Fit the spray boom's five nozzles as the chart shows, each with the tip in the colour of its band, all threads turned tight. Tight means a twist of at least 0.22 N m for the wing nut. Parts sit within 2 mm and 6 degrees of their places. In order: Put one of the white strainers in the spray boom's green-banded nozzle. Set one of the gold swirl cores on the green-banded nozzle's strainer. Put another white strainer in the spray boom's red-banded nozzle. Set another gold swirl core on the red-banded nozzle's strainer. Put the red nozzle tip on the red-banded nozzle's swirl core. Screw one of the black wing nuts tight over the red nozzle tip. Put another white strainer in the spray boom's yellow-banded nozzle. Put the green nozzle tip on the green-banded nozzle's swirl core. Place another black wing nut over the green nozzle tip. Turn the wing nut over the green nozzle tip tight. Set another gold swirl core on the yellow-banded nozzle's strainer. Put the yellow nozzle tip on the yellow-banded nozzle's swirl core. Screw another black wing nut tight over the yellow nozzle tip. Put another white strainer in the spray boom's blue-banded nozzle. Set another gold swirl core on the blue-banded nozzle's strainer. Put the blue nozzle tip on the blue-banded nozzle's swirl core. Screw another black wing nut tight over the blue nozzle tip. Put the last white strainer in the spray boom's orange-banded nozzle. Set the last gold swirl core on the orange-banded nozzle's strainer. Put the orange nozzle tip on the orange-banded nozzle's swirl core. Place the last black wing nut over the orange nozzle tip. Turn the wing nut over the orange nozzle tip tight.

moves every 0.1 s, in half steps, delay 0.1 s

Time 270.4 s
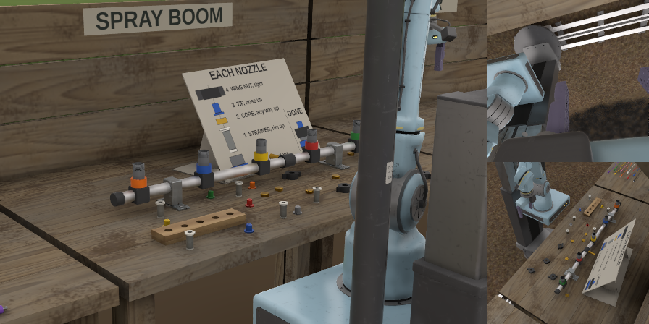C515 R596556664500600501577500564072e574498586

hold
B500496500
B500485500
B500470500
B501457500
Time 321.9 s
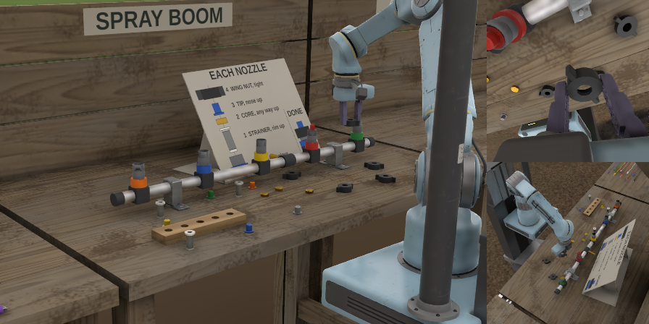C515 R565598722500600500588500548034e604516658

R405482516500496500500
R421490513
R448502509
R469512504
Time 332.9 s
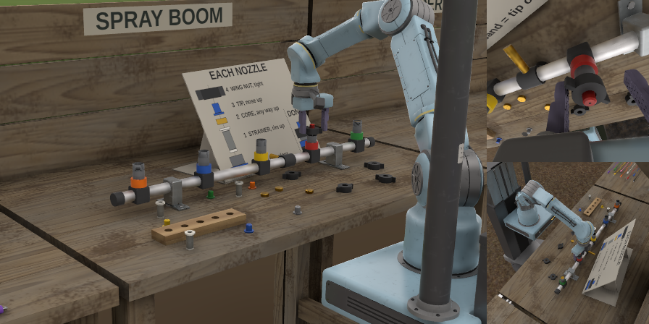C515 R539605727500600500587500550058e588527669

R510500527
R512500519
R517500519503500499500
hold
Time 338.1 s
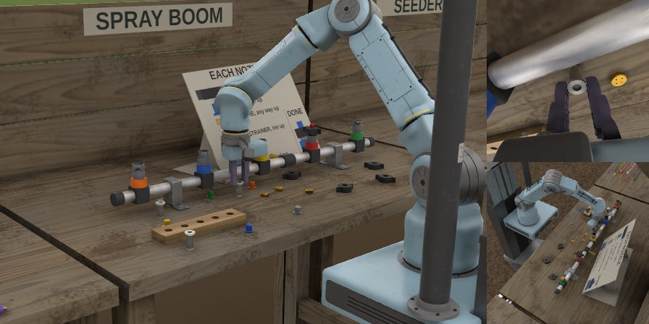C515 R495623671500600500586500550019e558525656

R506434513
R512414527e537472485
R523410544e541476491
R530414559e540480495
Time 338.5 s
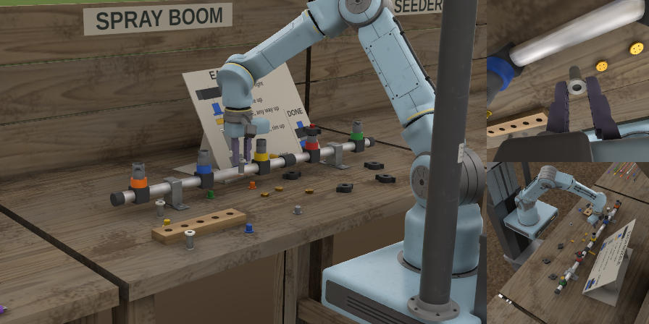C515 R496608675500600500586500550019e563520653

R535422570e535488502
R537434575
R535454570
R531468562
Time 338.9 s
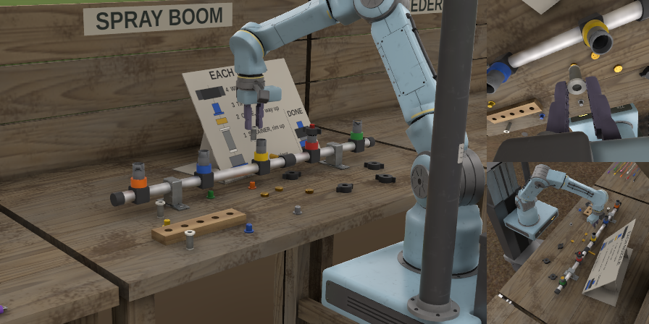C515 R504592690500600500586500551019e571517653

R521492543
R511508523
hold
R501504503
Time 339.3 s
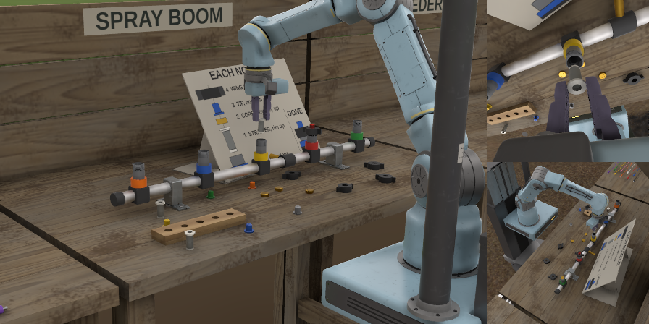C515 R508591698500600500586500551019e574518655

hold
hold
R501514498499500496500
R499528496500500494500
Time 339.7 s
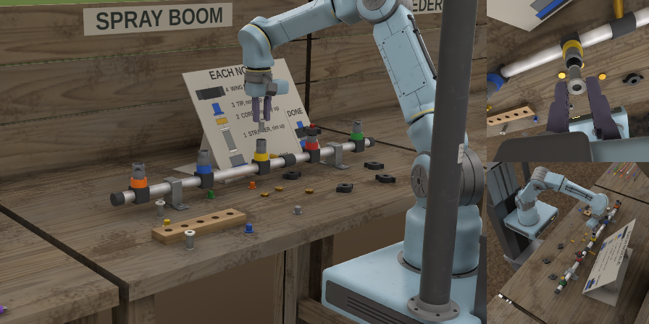C515 R508591698500600500586500551019e574518656

R499534497
R499530497501500498500
R500528500
R500526500
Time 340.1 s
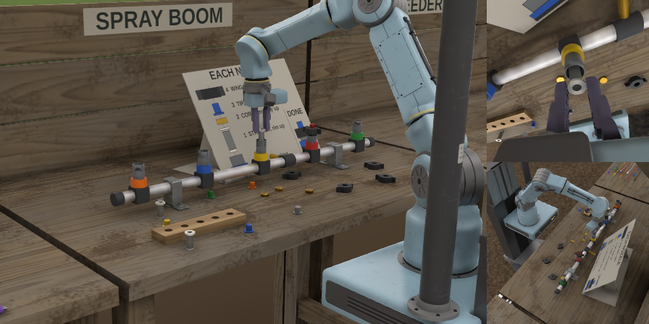C515 R508597697503600500586497550019e572520657

R500520500
R500514500
R500508500
hold
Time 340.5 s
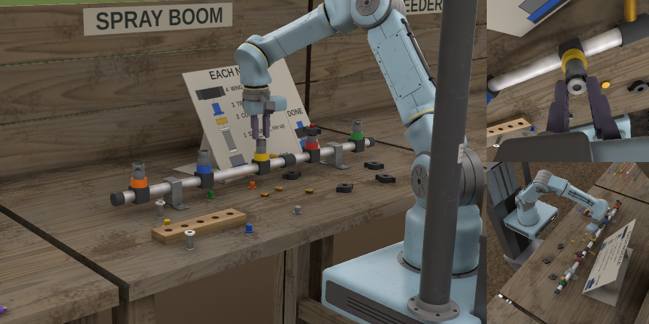C515 R508602697503600500586497550019e571521658

hold
R500500500500500500510
R500500500500500500507
hold
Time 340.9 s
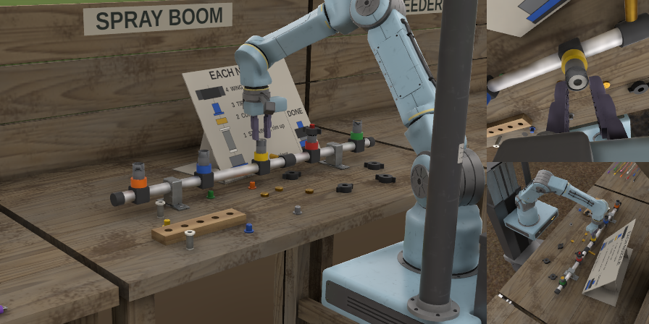C515 R508602697503600500586497550028e571521658

hold
hold
R500498500
R498496499
R497486497498504499500
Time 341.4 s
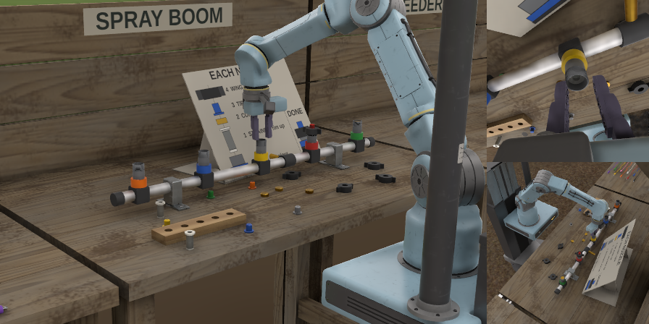C515 R508602697503600500586497550026e571521658

R496478492496510499494
R494478481491524495500
R492488470484540492500e489504502
R487502459477552494500e488510509
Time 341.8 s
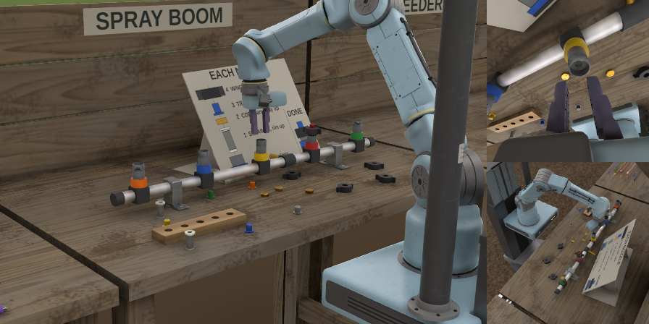C515 R507598694505600495592497539020e570521657

R488512456474562495500e492512510
R488518456471566498500
R489522460470568502500
R490526467470568506500
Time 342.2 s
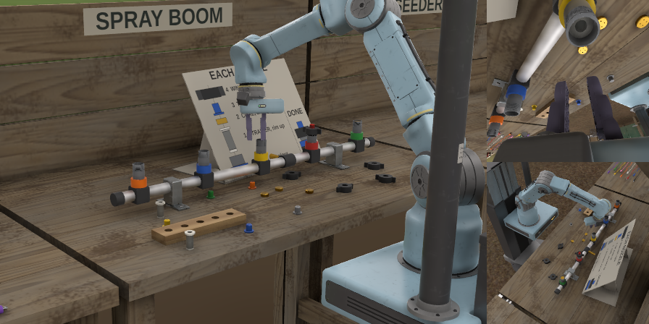C515 R504601685500596473600498494020e568523659

R490530467470568508500
R492530470472566513500
R493532472475566517500
R493532472476568519500
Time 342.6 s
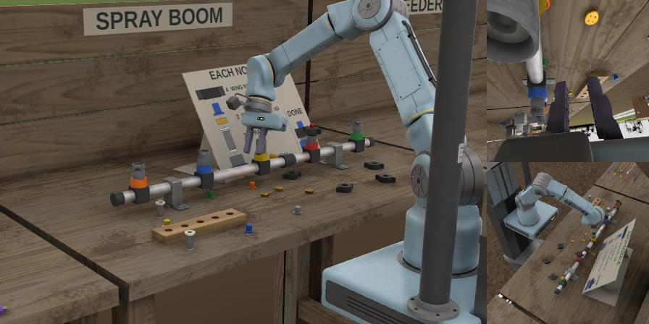C515 R502607678475588459585499447020e573523661

R490534475479568522500e550498513
R487534476483562524500e554506521
R490532480488558523500e557518531
R489528483492550523500e558530540
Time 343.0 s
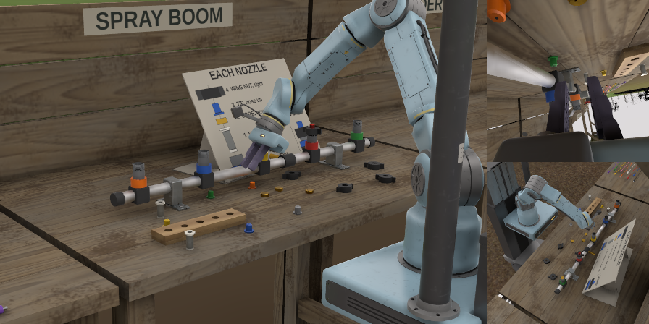C515 R499614673443575466550499414020e583523664

R491524488495542520500e559542550
R491522490497534516500e561562562
R491522488497532514500
R489522490499532515500e566616578
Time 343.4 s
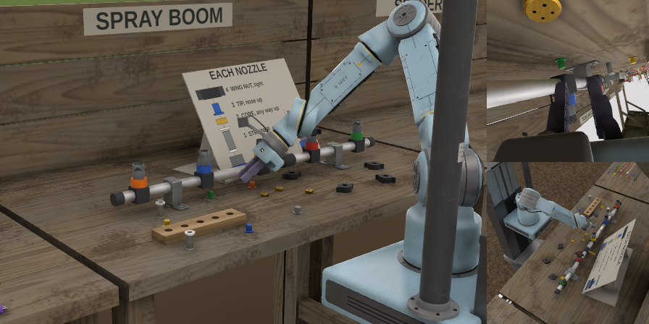C515 R497619671428566481525499403020e595532674

R486520493499532515500e549624570
R483518494501532515500e527624561
R483518494502532513500e505606546
R480518497503536516500e482592534
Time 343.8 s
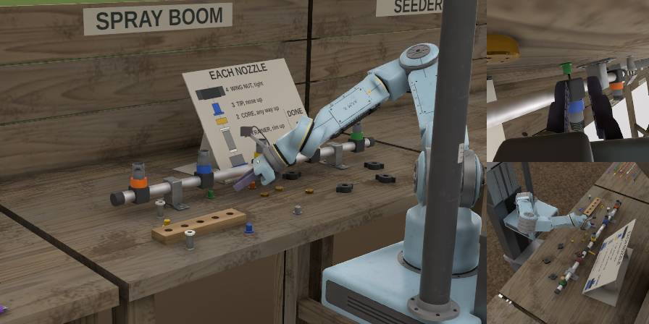C515 R494623669418557502497500400020e605557689

R473518499504540518500e462590529
R470512502503532516500e457574521
R473508503503518510500e464546511
R484506503503508503500e481520506
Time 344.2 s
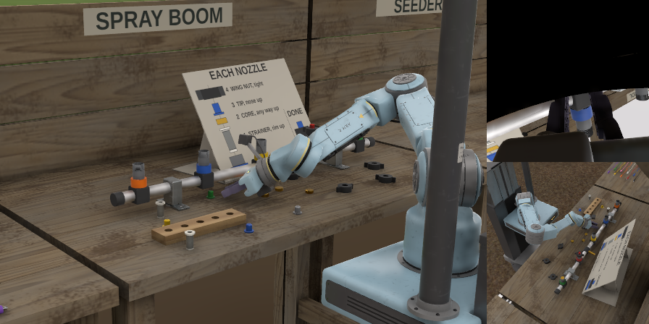C515 R489626669415547523473499404020e599575696

hold
R499500502
hold
hold
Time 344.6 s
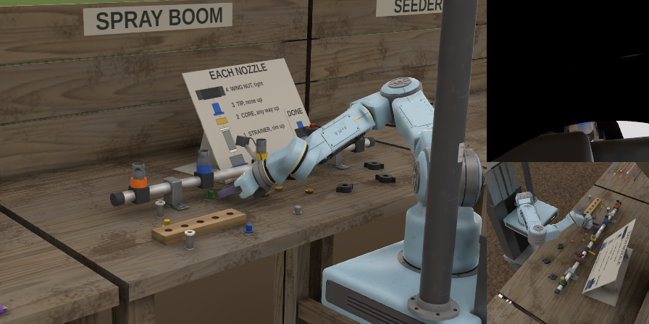C515 R487627670415547525471500404020e596578696

R497500501
R494500504
R493500508
R493500508
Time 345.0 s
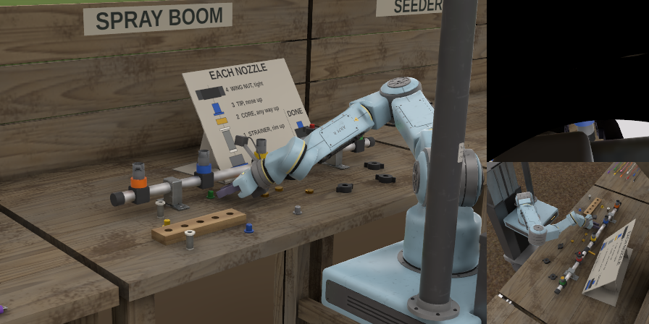C515 R487627670415547525471500404020e596578696

R491500507
R490500505
R490502503
R490502503
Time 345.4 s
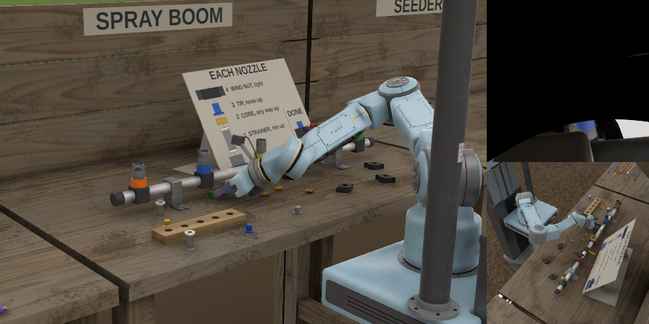C515 R485627672415547525472500404020e595577696

R488502504
R488502504
R489502502
R489500500
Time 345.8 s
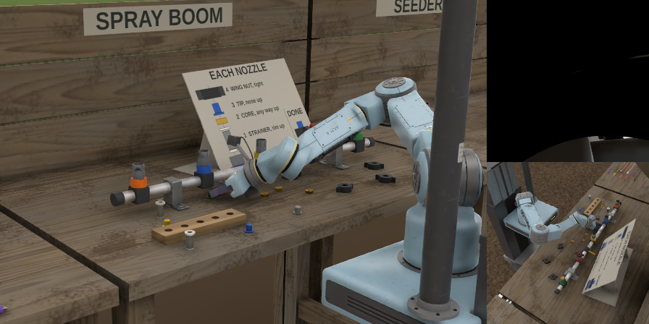C515 R482627673415547525471500404020e593578696

R489500500
R490502499
hold
hold
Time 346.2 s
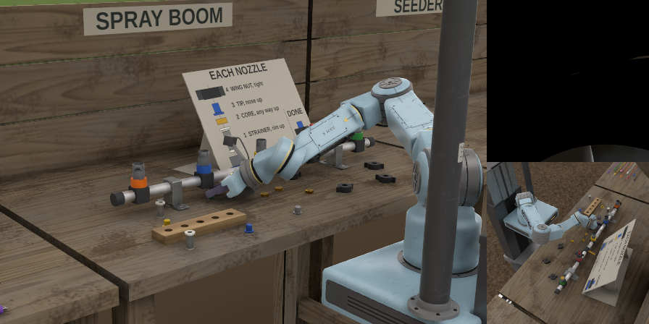C515 R480628673415547525472500404020e591578696

hold
R500500500500500500488
hold
hold
hold
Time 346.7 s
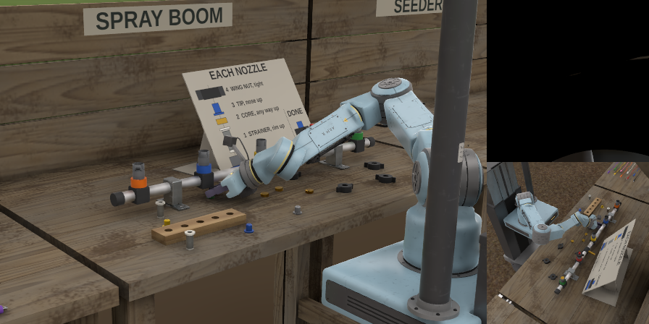C515 R480628673415547525471500404014e590578696

hold
R500500500500500500495
R509498499500500500495
R524496493
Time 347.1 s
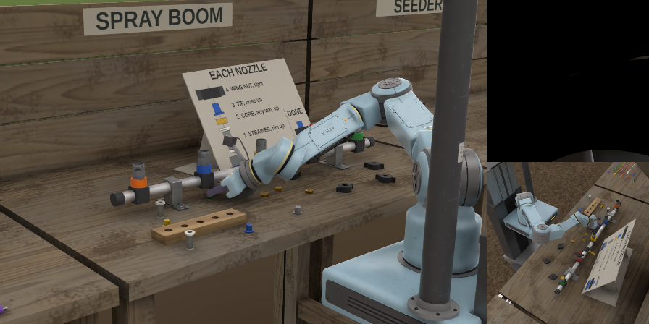C515 R480628673415547525471500404012e590578696

R544492488
R564486486
R577474499500506500500
R582458520498514499500
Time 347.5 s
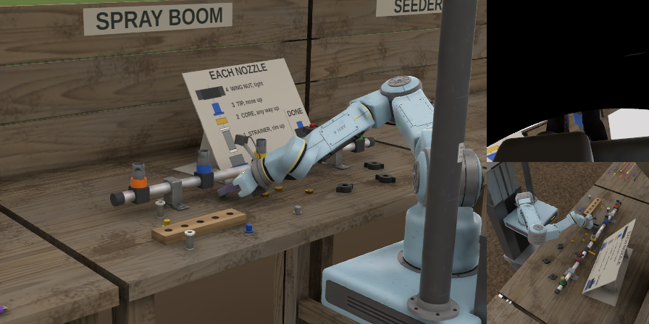C515 R489626670415547525472500404012e598576696

R580448539500518500500e589442476
R575444552500520500500e590440468
R570444561500522500500e583438462
R566446566500522500500e577436455
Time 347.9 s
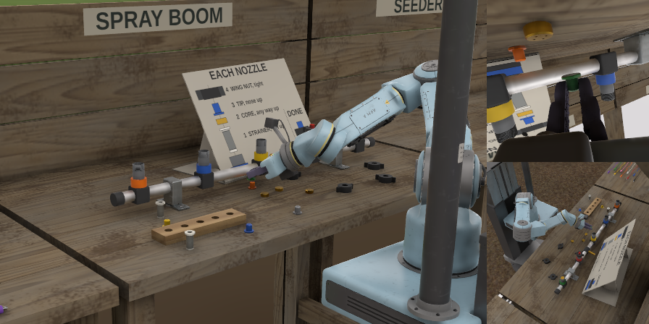C515 R504617676418547533462500407012e617565691

R564450571500524500500e572444453
R565454576500526500500e565452453
R566456578500526500500e559454453
R563460579500526500500e550460454
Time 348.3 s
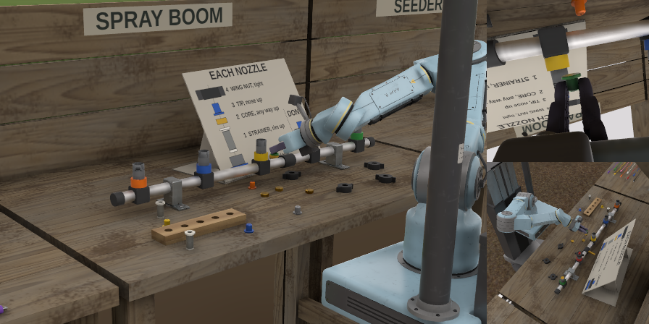C515 R521605692426547549445500417012e633552681

R564464582500526500500e542466458
R566468585500526500500e535470459
R565472586502528501500e526474467
R563478586503528499500e520482473
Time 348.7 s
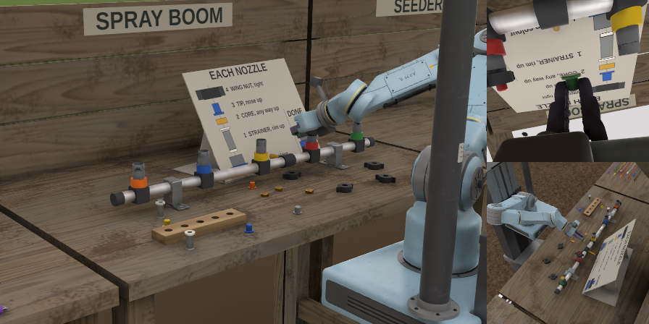C515 R535597709437547562430499429012e642544671

R563482586501526498500e516486478
R567486587500526500500e514490484
R565490586500524500500e512496491
R567494587500524500500e508502496
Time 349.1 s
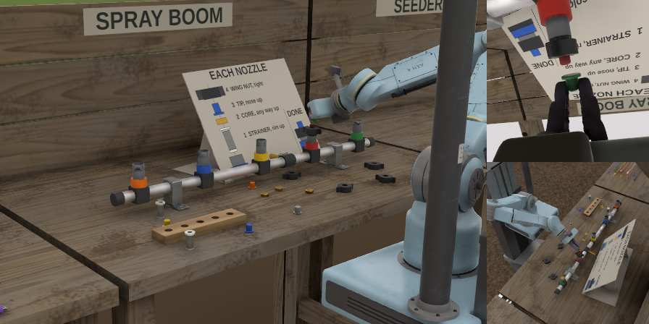C515 R549592728451547573417500444012e646541666

R568500585500522500500e508508501
R568506583501522498500e507514505
R563512573501518498500e508518507
R554516557500514500500
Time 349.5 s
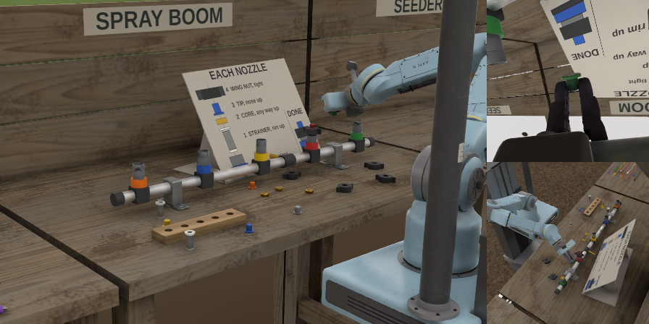C515 R562592744462547580410500457012e648543666

R545518541500510500500
R530516523
R516512510
hold
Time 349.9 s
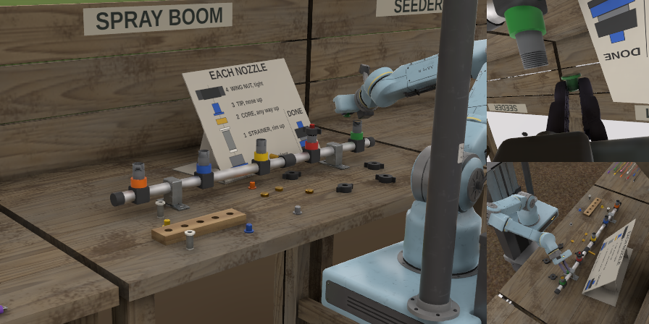C515 R574596756470547583406500466012e650546667

hold
hold
hold
R511502504
R521504507
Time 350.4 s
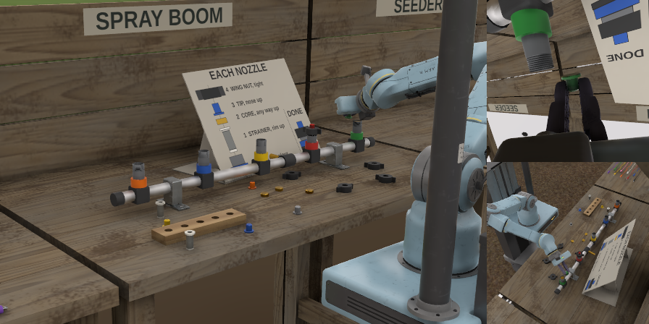C515 R574596756470547583406500466012e651547667

R523506506
R519506507
R515506505
R513506505
